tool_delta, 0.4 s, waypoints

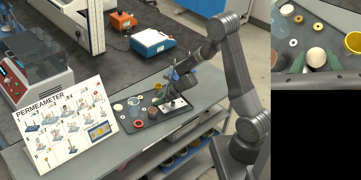R 129 1105 1214, -66 73 19, 27 0 96, 48. Base. Camera 1140, 1 65 76, 100 -1 0

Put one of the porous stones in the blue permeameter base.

R484553447494500506490 B500500500
